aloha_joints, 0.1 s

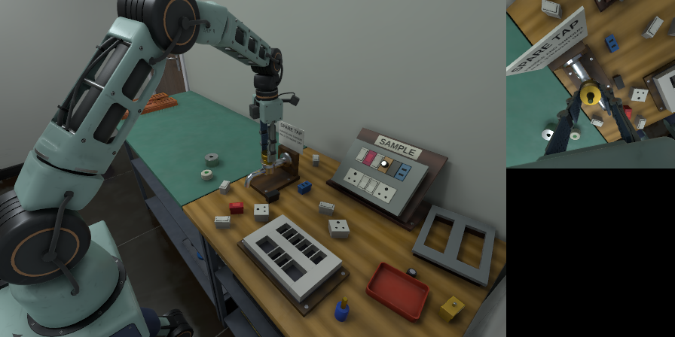R joints -10 42 12 76 -9 63 40, 596 175 131, 1 0 -100, -29 -96 0, 43. Torso joints 335. Base. Camera 130 -399 560, 48 68 -55, 80 -60 -4
[-0.169, 0.726, 0.215, 1.324, -0.164, 1.099, 0.697, 0.31, 0.335, 0.000, 0.000, 0.000]

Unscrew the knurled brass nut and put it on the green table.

[-0.111, 0.741, 0.314, 1.313, -0.239, 1.119, 0.271, 0.24, 0.335, 0.000, 0.000, 0.000]
